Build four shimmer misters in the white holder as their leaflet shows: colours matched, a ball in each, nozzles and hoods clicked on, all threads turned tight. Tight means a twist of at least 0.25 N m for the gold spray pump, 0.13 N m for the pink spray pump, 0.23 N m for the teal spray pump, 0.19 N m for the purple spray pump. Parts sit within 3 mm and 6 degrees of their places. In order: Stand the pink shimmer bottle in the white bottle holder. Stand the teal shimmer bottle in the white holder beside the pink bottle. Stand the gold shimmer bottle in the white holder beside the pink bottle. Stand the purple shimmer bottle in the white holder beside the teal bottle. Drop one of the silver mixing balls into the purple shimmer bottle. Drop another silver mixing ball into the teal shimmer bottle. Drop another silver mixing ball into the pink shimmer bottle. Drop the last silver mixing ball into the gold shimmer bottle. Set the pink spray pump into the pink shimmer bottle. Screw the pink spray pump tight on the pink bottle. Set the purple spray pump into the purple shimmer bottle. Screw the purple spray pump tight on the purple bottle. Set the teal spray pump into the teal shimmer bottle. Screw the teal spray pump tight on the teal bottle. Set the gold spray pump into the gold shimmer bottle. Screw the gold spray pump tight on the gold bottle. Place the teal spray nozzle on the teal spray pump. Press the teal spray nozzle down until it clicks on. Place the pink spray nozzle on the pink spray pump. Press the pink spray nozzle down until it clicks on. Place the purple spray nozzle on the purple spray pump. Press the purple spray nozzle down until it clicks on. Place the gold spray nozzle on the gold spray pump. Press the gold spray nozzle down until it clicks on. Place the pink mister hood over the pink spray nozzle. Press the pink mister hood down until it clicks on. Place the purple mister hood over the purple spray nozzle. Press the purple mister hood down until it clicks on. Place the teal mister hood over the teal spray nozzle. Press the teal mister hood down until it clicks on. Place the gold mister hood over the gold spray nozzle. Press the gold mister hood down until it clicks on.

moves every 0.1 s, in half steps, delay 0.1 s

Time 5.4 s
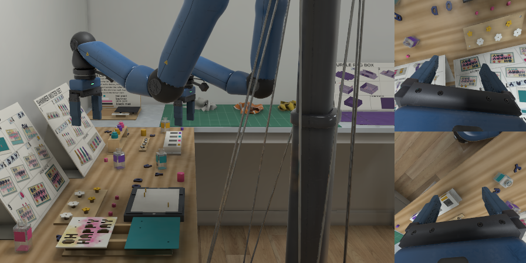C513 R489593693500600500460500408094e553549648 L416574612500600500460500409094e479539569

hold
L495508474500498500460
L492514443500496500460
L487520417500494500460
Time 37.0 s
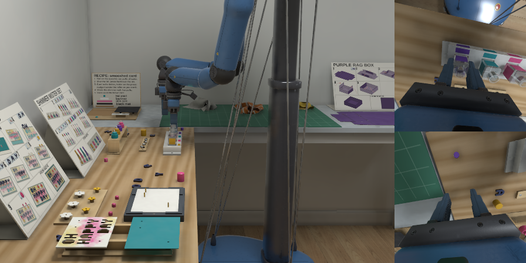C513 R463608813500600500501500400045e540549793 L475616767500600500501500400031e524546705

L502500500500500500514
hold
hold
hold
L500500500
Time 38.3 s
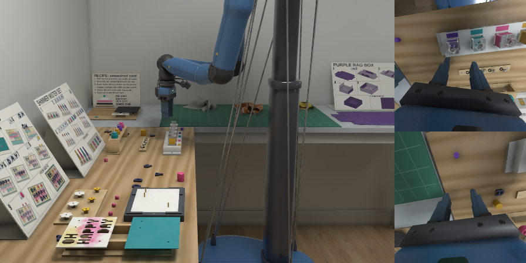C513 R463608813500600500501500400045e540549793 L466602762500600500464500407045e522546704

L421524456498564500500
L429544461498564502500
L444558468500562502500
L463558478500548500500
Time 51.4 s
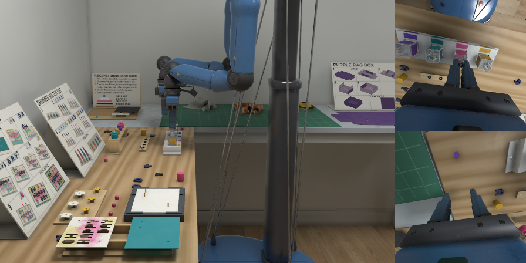C513 R463608813500600500501500400045e540549793 L475607734500600500502500400011e539549686

hold
R500500500500500500495 L500500500502500500515
R500500500
hold
hold
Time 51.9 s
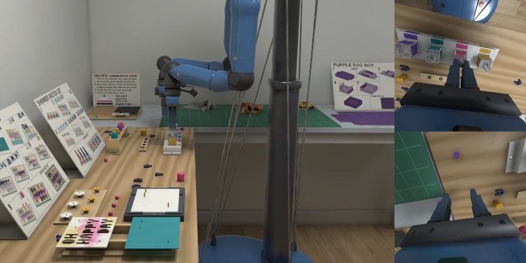C513 R463608813500600500501500400045e540549793 L475607734500600501502501400016e539549686

hold
L500498500
R491496489 L496494498
R475490471 L488486497
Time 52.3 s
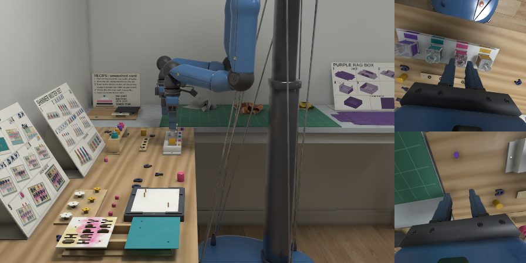C513 R463608813500600500501500400040e540549793 L475607734500600501501501400026e539549686

R457486452 L469488489
R441482436 L441500476
R432482427 L422514470
R429482425 L416524467
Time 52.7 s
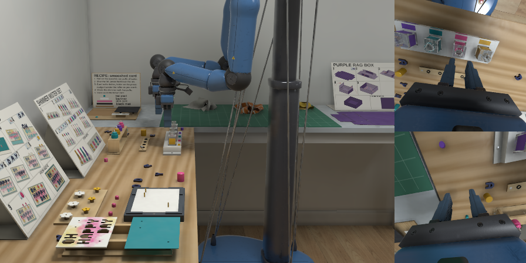C513 R452605801500600500501500400040e530549794 L466606731500600501502501400026e533549690

R429484425 L418536467
R431486425 L422544470
R431488423 L437550477
R431492423 L462554484
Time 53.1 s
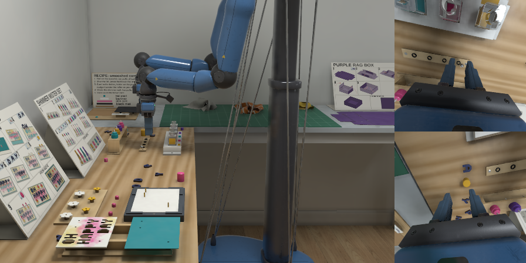C513 R436602784501600501501501400040e513546791 L448614724501600501502501400026e520547694

R431502425 L483550492
R434512427500498502500 L494540499
R447526441 L500524500
R466542463
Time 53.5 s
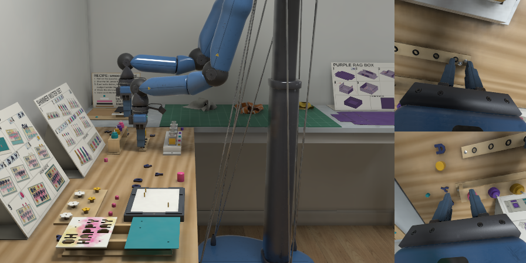C513 R421604768500600501502501400040e498539784 L444625723501600500502500400026e516546695

R484546482
R495538494
R500526500 L500500502
hold
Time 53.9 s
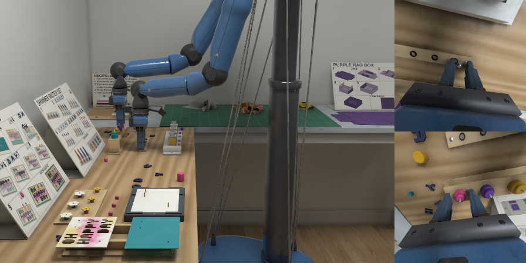C513 R418613764500600501502501400040e493536783 L444625723500600501502501400026e516546695

hold
hold
L502500500500500500483
hold
L500498500
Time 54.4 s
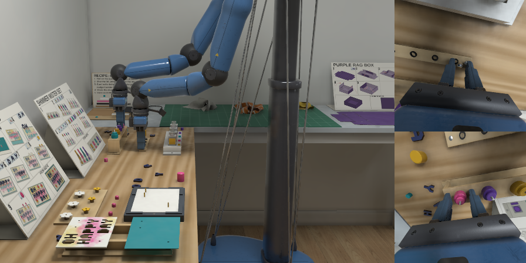C513 R418613764500600501502501400040e494536783 L444625723500600501502501400026e516546695

hold
hold
R500500500
hold
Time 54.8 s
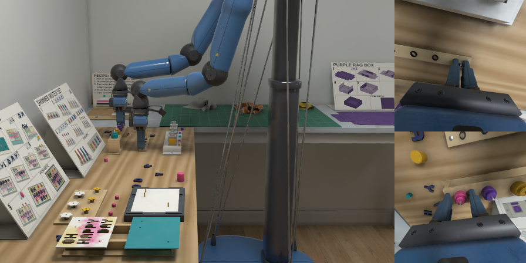C513 R418613764500600501502501400040e494536783 L444625723500600500502500400011e516546695

hold
L506486499500500500497
L514462498
L534444494
L561436491
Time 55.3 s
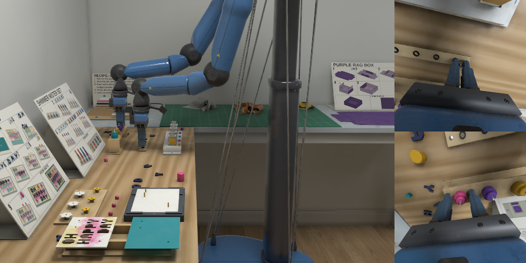C513 R418614764500600501502501400040e494536783 L446619722500600501502501400010e522547693

L583438487
L593446486
L593458486
L583474487
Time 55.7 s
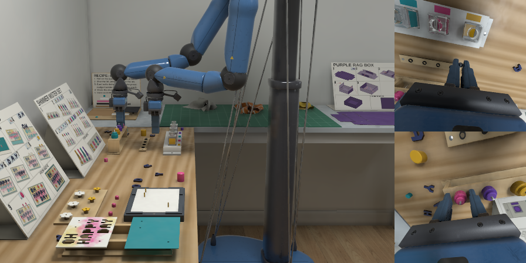C513 R418613764500600501502501400040e493536783 L464607720500600501501501400010e540549686

L561494491
L532512497
L512518499
hold
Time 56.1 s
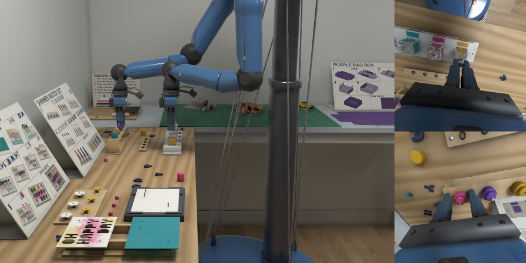C513 R418613764500600501502501400040e494536783 L475606718500600500502500400010e547549682

hold
hold
hold
R500500500500500500480 L500500500500502500530
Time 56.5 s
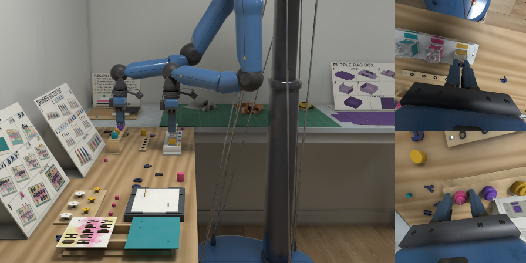C513 R418613764500600501502501400040e494536783 L476607718500600500502500400010e547549682

R500500500
hold
hold
hold
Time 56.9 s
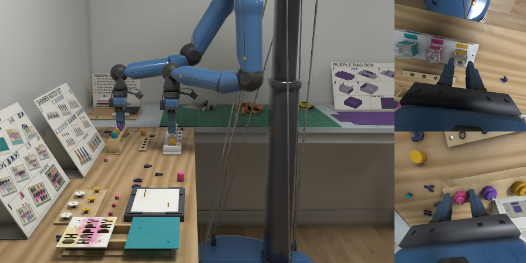C513 R418614764500600501502501400029e493536783 L475607718500600500501500400041e547549682

hold
hold
hold
R500486500500494500493 L499492494
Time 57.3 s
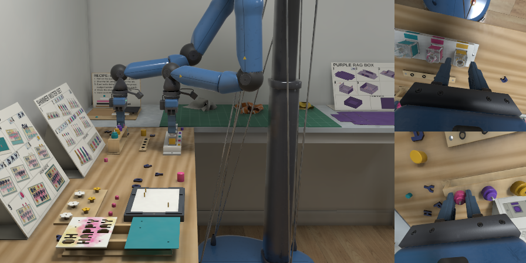C513 R418614764500600501502501400026e493536783 L475607718500600500501500400040e547549682

R500462500500484500504 L494480483
R502438500500460500500 L487476457
R506422497500426500500 L480478424
R519420490500404498500 L475482402
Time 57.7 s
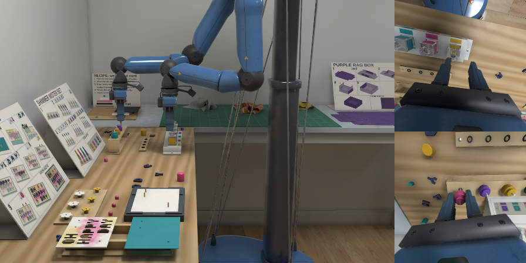C513 R418601764499600500534501406026e496538783 L472602708500600501501501400040e548549683

R540426480500398498500 L472486394498500500500
R557440472500398500500 L470490395
R569456466502396500500 L473492396
R574468462502396498500 L478494410
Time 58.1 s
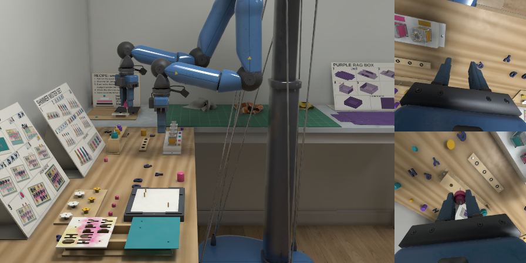C513 R429588759499600500590501457026e505542783 L466600685500600501501501400040e545549686

R578476459500398498500 L483496433498502500500
R580484459500398498500 L487498459
R582492459500396498500
R582498461500398498500
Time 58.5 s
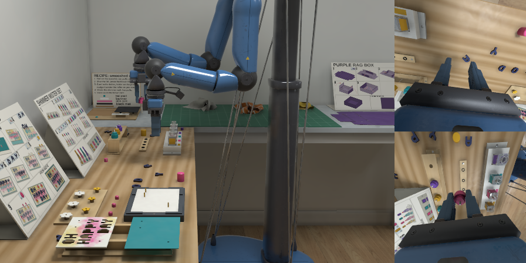C513 R447584749500600500594500535026e516546783 L463599675500600501500501400040e542549686

R582504461500398500500
R580510459500398500500
R578516459500398498500
R575528464500398498500 L500500498
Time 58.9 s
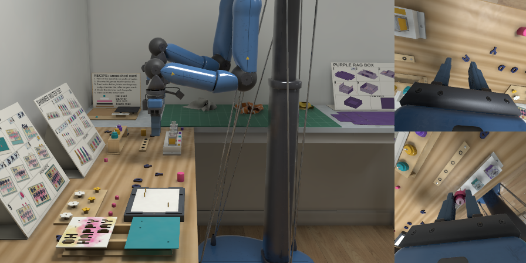C513 R465586740500600500542500591026e527548785 L463599675500600500500500400040e542549686

R567540467498400498500
R550554474498404498500
R527568487500408500500
R510568497500426500500
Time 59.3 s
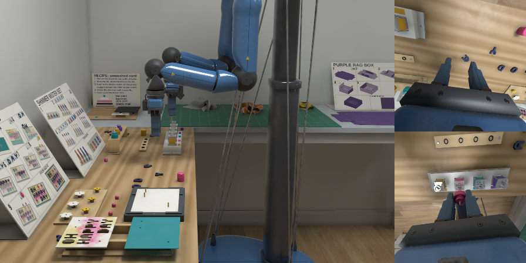C513 R476598735500600501469500595026e533549789 L463599675500600500500500400040e542549686

R502556500498454500500
R500538500498476500500
R500516500
hold
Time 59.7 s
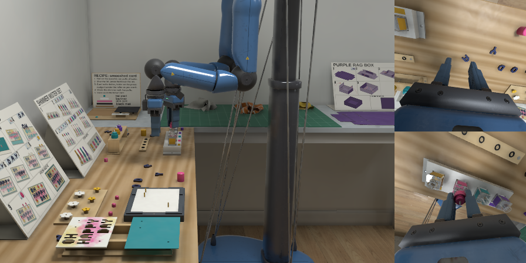C513 R476606734500600500448500585026e534549789 L463600675500600500500500400040e542549686

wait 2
R500500500
hold
R500502500
R500506500
R500510500
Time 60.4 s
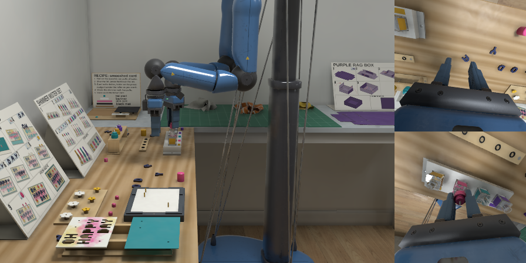C513 R476607734500600500448500585026e534549789 L463600675500600500500500400040e542549686

R500510500
R500508500
R500504500
R500502500
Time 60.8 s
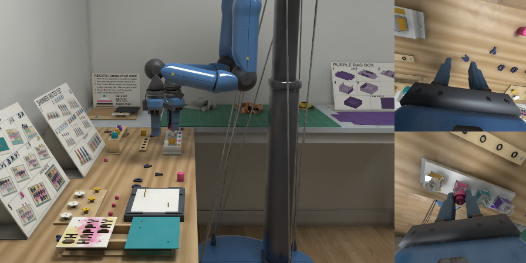C513 R476609734500600500448500585026e534549789 L463599675500600500500500400040e542549686

hold
hold
R500502500500550500500
R500502500500600500500
R500502500502614500500
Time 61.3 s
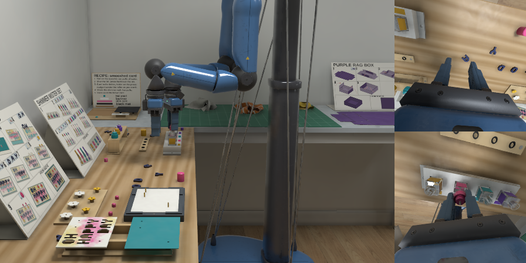C513 R476609734500600500483501598026e534549789 L463600675500600500500500400040e542549686

R500502502502616500500
R500502502500618500500
R500502502500618500500
R500502502502618500500
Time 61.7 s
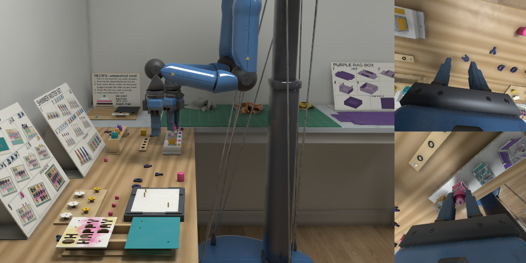C513 R476609734500600499566501576026e534549789 L463600675500600500500500400040e542549686

R502502502502618500500
R502502502502618500500
R502502502500616498500
R502502502500616498500
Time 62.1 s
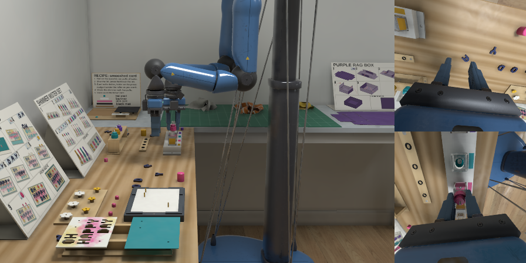C513 R476609734499600500600501507026e534549789 L463600675500600500500500400040e542549686

R502502502500618498500
R502502502500618498500
R502502502500616498500
R502502502500616498500
